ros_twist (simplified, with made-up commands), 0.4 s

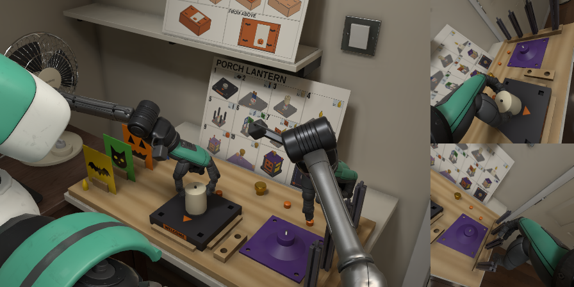R 493 -291 1045, -1 0 -100, 100 -6 -1, 40, tips 15 19 124, 24 74 125, 6 74 125, -10 40 66, -22 39 60. L 506 8 939, 0 0 -100, -77 64 0, 44, tips 15 -15 124, 24 -74 125, 6 -74 125, -10 -43 56, -22 -42 51. Base. Camera -119 -508 1556, 69 51 -52, 59 -81 0

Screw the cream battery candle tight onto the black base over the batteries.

right_twist: {linear: {x: 0.000, y: 0.000, z: 0.000}, angular: {x: 0.00, y: 0.00, z: 0.00}}
right_gripper: {position: 0.039}
right_thumb: {thumb_x: 0.000, thumb_y: 0.000, thumb_z: 0.000}
right_index: {index_x: 0.000, index_y: 0.000, index_z: 0.000}
right_middle: {middle_x: 0.000, middle_y: 0.000, middle_z: 0.000}
right_ring: {ring_x: 0.000, ring_y: 0.000, ring_z: 0.000}
right_little: {little_x: 0.000, little_y: 0.000, little_z: 0.000}
left_twist: {linear: {x: 0.000, y: -0.001, z: -0.001}, angular: {x: -0.01, y: 0.01, z: -1.61}}
left_gripper: {position: 0.029}
left_thumb: {thumb_x: 0.000, thumb_y: 0.000, thumb_z: 0.000}
left_index: {index_x: 0.000, index_y: 0.000, index_z: 0.000}
left_middle: {middle_x: 0.000, middle_y: 0.000, middle_z: 0.000}
left_ring: {ring_x: 0.000, ring_y: 0.000, ring_z: 0.000}
left_little: {little_x: 0.000, little_y: 0.000, little_z: 0.000}
cmd_vel: {linear: {x: 0.000, y: 0.000}, angular: {z: 0.000}}
